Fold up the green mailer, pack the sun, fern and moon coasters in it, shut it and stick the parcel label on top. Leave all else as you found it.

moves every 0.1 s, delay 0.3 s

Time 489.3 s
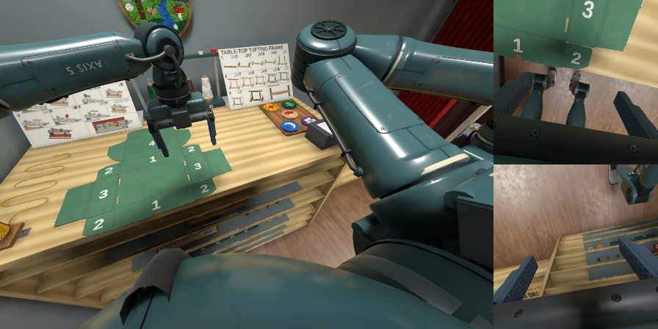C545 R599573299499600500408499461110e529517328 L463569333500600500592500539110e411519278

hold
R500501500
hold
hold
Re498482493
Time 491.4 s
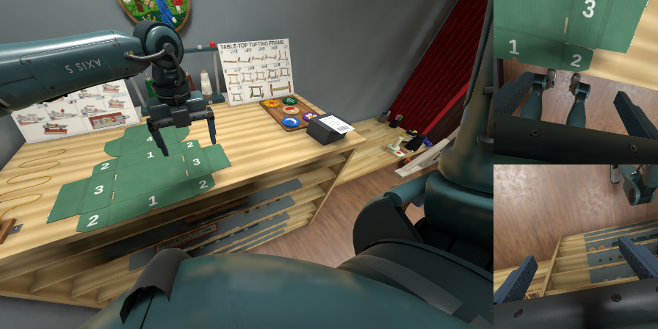C545 R599573299499600501408500461110e543468292 L463568333500600500592500539110e411518278

R486503525503489493460e492495487 L491504502501500500500
R472505548507479487460 L483506504
R464505561512473483460 L478507505501500501500
R463505564515472482460 L478508504502499501500
R465502565516471482460 L479507503
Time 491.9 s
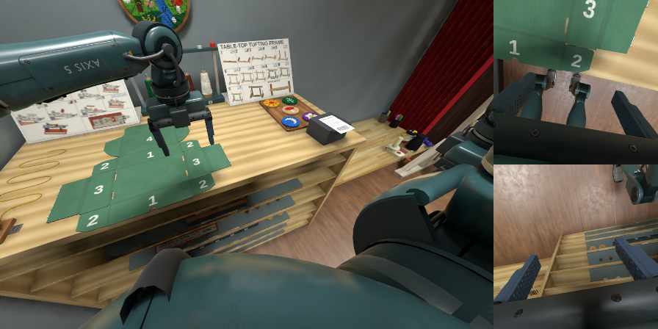C545 R595574306506600504413507451092e542464283 L460569333500600501592499539100e408518278

R466499566515471481460 L478507504502500501500
R467496566510469480460 L478508504
R469494565503468479460 L479508504501500501500
R474490561492468477460 L478507505502500501500
R479487555482470475466e439538522 L479507504
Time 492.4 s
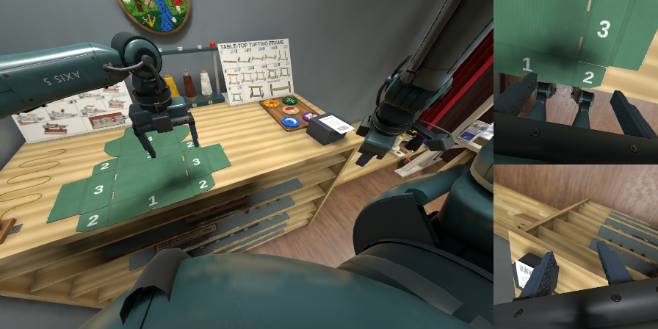C545 R577574340528588537456546423047e534466285 L449573335499600504592500539100e402521274

R486484544473474474500e448543522 L478507504502500501500
R494482533468480474500e467540524 L479507504
R500481525465485474500e481538528 L480507504502499500500
R503479521464488473500e491538532 L479507504
R504478518463490473500e498539533 L478508504501500501500
